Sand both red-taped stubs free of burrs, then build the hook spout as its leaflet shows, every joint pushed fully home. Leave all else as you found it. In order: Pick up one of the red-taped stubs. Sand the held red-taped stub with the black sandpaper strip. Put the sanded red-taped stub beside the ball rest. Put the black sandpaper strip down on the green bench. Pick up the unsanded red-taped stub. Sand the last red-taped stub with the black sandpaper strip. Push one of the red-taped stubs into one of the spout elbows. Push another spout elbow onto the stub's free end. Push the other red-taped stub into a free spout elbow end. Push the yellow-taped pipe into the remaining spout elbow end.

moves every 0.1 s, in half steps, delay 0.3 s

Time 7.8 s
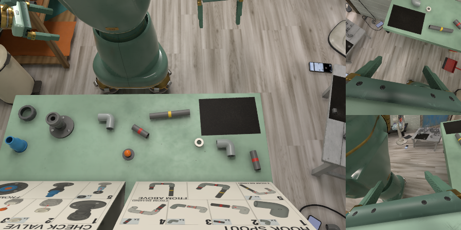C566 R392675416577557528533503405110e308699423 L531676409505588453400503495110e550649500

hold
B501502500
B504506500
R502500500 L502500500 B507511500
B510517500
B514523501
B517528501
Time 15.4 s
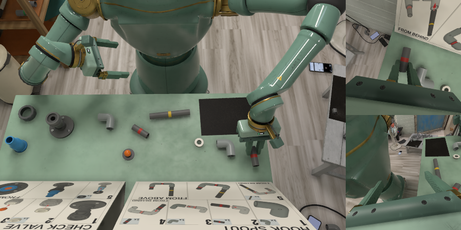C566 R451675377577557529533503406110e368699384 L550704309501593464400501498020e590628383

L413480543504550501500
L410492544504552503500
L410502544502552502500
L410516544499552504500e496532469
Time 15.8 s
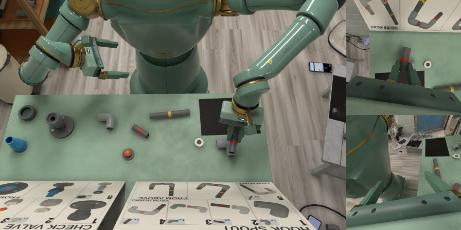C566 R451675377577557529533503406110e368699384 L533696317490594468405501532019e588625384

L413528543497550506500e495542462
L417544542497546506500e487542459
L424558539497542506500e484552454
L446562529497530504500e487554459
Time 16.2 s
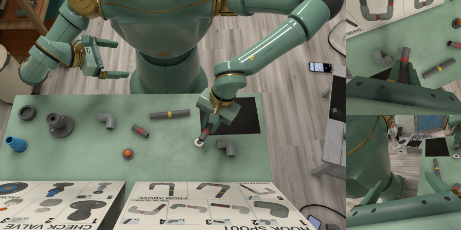C566 R451675377577557529533503406110e368699384 L512700327477594474425500567019e585629378

L470558517497518504500
L488546508
L495530503500502502518
L500514502
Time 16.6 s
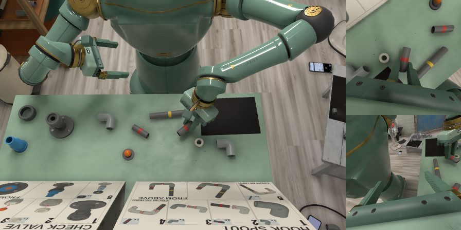C566 R451675377577557529533503406110e368699384 L503711332471593477439500579019e582638370

L500504502
hold
hold
hold
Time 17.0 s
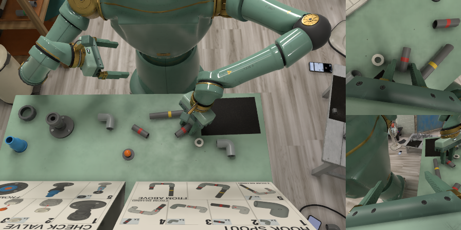C566 R451675377577557529533503406110e368699384 L502715332470593477440500580037e582640369

R517506485497498504481 L500486500
R535514466495494507460 L502470500
R553518447492490511500 L506452501
R565522433490488512482 L513440505
R573524426489488514500 L533434508
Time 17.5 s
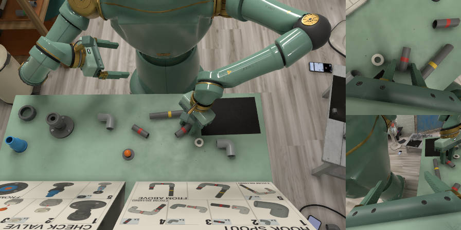C566 R454676375576559529534502406077e371697380 L502713332470593477440500580037e582639370

R573526424489488514492 L552436514
R571528426489488514500 L568444519
R571532426489486514500 L577454522e564512561
R571534426489486514500 L581464523e564524561
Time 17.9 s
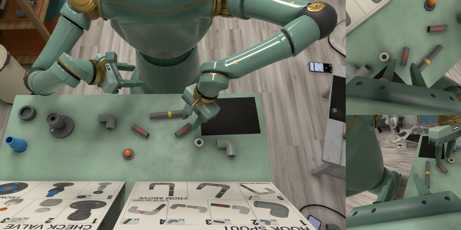C566 R467681360567567532543501410044e383690367 L507701333470593477439500580037e589634377

R571538426489488514500 L585470522
R566542431489488514500 L587474522
R561548436490488512500 L585478524
R551550444492490511500 L576482520
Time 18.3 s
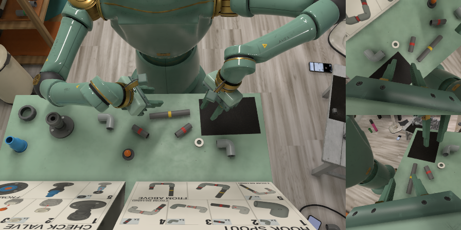C566 R482688344556575534552500415044e400680358 L523692337470592477439500580037e602638391

R541548455493494507500 L564486518
R528540469495496505500 L550488513
R518534481495496503500 L535490510
R510520490 L519494506
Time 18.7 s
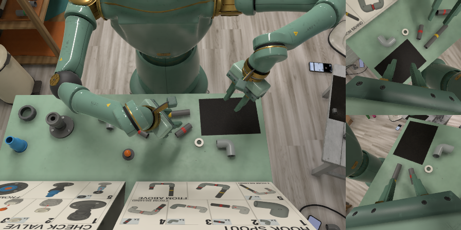C566 R493698332547581535559501419044e415675355 L540687342469592477439500580037e611645403

R505510497 L509496504
hold
R500500500
R500500500
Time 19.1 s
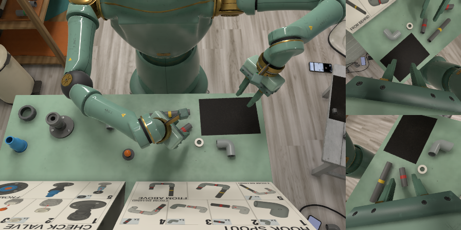C566 R497704328544583534561500421044e419675355 L547686343470593477439500580037e613647406

hold
hold
hold
R500496502
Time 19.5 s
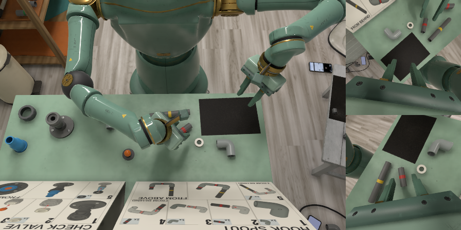C566 R497705328545583534561500421044e420676355 L547685343470593477439500580037e613647406

hold
hold
R500498502
hold
hold
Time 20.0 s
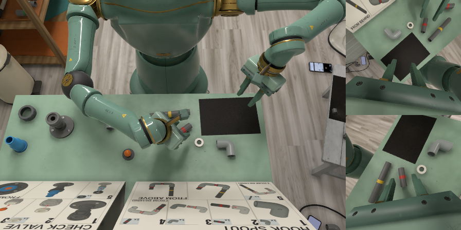C566 R497704328545583534561500421044e419675355 L547686343470593477439500580037e613647406

R495514503500502500500e496520501
R493528505500504500500
R493536505
R495534503500502500500
R498524502
R500512500500500500460
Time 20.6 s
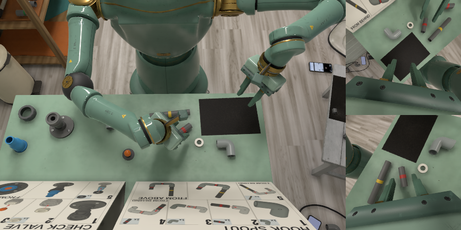C566 R496708328545583533559500419044e418680356 L547686343470593478439500580037e613647406

R500504502500500500460
R500500502500500500468
R500500502
hold
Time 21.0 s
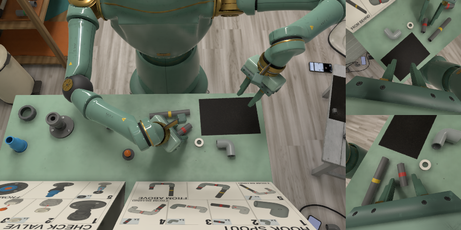C566 R496713328545583533559500419020e417682356 L547685343470593477439500580037e613647406

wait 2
L504500501500498500500
L508500501502492500500
L514498503504486503500
L520498502503480505500
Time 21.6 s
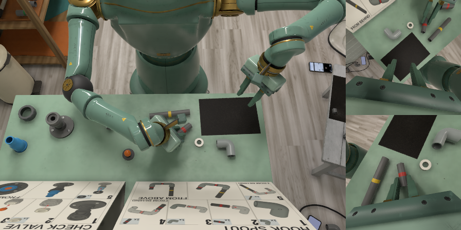C566 R496713328545583533559500419019e417682356 L547686343470593477439500579037e613647407

L524500502505476505500e507504520
L528502503509472508500e506502521
L532500504510466510500e509506528
L533502506510460510500e509514526
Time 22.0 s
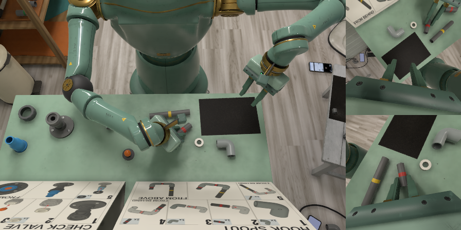C566 R496713328545583533559500419019e417682356 L550686344470593476431496572037e614649409

L533506506512458512500e511520528
L533508508514456515500e509520528
L529510507515454519500e509524528
L525512507518452522500e508532522
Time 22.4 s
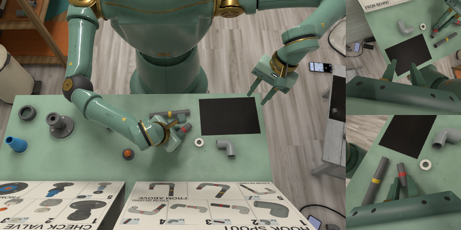C566 R496713329545583533559500419019e417682356 L557686344470592475415486551037e616652415

L519514508520452522500e507534520
L513518506522454522500e506538513
L503520505524454525500e505544505
L493522503526456527500e502544500
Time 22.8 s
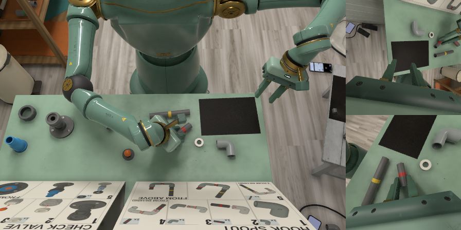C566 R496713329545583533559500419019e417682356 L563689346464590476407467518037e618658420

L484520501527460527500e500520500
Re500498500 L476518500530462526500e497542483
L468518498533464522500e495552471
L452518495536466523500e490556453
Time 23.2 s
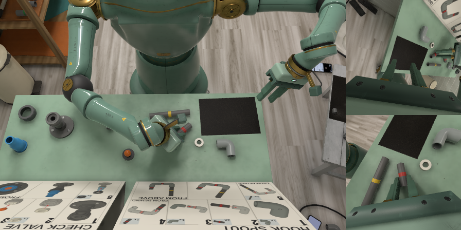C566 R496713329545583533559500419019e417682356 L563694346454586478415450481037e619666421

L440518493539468521500e487542447
L442510493536474515500e485526446
L446506496533478508500e485514448
L446504496532478504500e483504448
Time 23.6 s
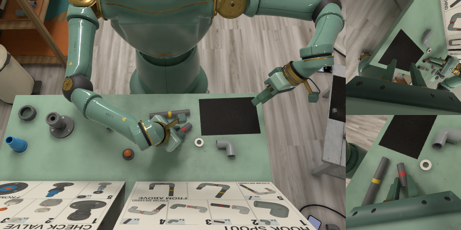C566 R496713329545583533559500419019e417682356 L555697346445582486432446450037e617675413

L447502498531480500500e483498448
L453500500529482497500e483490450
L458500498526484493500e482482452
L462498499524484490500e480476454
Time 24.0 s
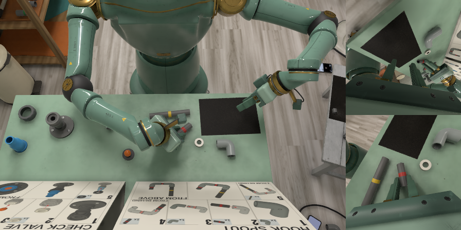C566 R496713329545583533559500419019e417682356 L543699344442581497445458428037e614677402

L467498500521484488500e481474460
L473500501519484485500e482470464
L479498502515484484500e483468468
L486498501513484484500e483468472
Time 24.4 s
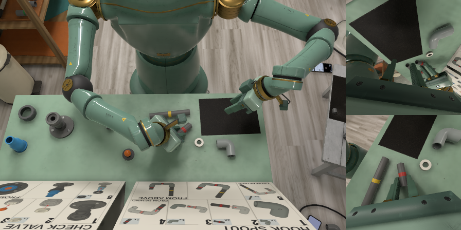C566 R496713329545583533559500419019e417682356 L535699344447584506453476415037e610672392

L490498500511484484500e484470477
L492496501509486485500e487472481
L496498501506488489500e488476486
L498498500506490491500
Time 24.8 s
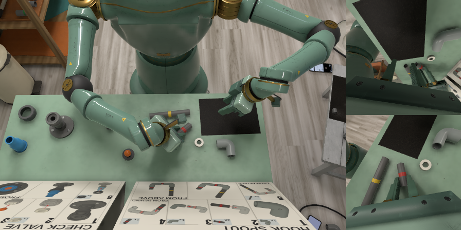C566 R496713328545583533559500419019e417682356 L531699344456589510461491408037e606666386

L498496500503494492500
L500498500501496494500e495486495
hold
hold
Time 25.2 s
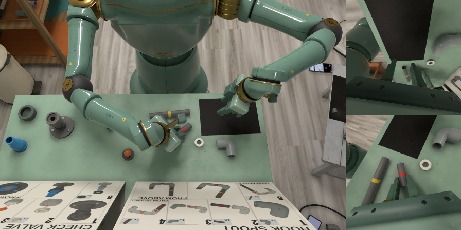C566 R496713328545583533559500419019e417682356 L530699344463592511469499405037e604662384

hold
R502484502496498497500 L500514502500500500540
R506468503493492495500 L500532502500500500540
R517462507480480486500 L499550504502500500540
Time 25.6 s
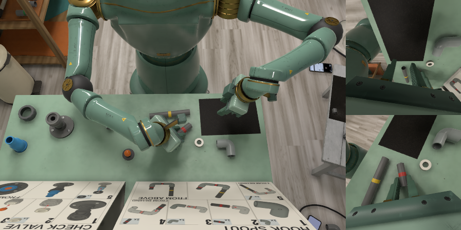C566 R496713328545583533559500419019e417682356 L530699344464593511470500405037e604661384

R526466513470468476500 L500558502500500500528
R530472516462462473500 L498540502
R530478516460462472500
R530482516460462474500 L500500502500500500500
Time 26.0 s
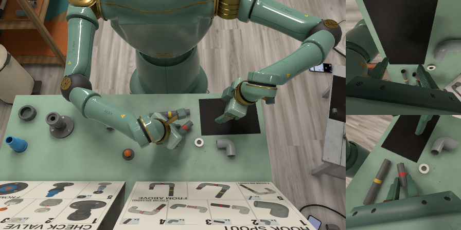C566 R498707329548583529566488426019e416680356 L530707344464593512470501405103e605665384

R530486514458462476500e497518504
R530490514457462480500e499518504
R530492516457464480500 L500498502
R528490515455464481500
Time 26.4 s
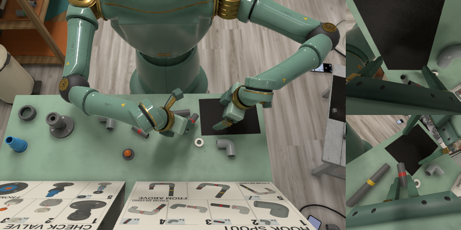C566 R504703332556580519578456455019e415683356 L529710344464593511470500405105e605666384

R528490515452464483500
R528492513452464483500
R528494513452466485500
R528496515452466487500
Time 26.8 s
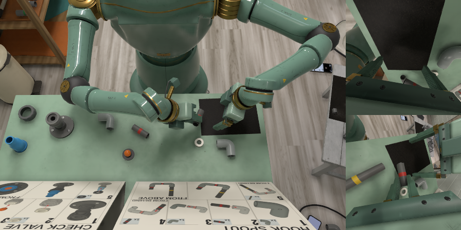C566 R511702335563577509577437495019e414685357 L529710344464593512470500405105e605666384

R528494515449468489500
R528496515449468491500e504510503
R528496513449468493500
R528496513449470493500
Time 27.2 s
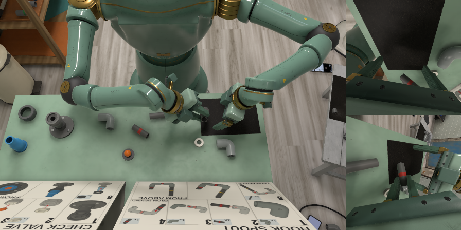C566 R517701338570572499567436537019e414686357 L529710344464593512470500405105e605666384

R528496515446472494500
R527498517446472496500e499476496
R527500517445472498500e496452491
R524500513451476499500e496442489
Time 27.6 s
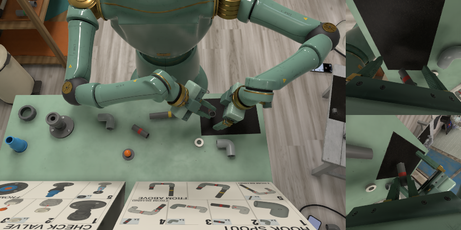C566 R523700340575566488552454572019e415687357 L529710344464593512470500405105e605666384

R518502511459482501500e502446490
R515504509469486500500e503454494
R511502508478490500500e505462497
R505500505487494502500e504472499
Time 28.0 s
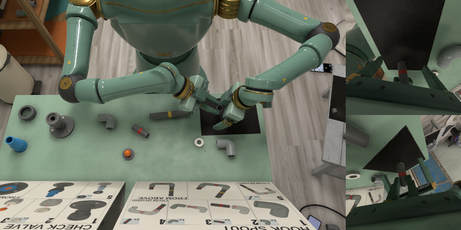C566 R528700343578559479536486592019e415677355 L529710344464593512470500405105e605666384

R502502502494498501500e502482498
hold
hold
hold
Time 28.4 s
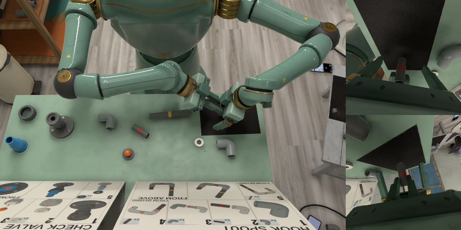C566 R530701344579556475530499595019e415670355 L529710344464593512470500405105e605666384

R490510498504500499500 L500512502
R483520495506500499500 L500526500
R487520495507500497500 L500526500
R496514499506500499500 L500516502
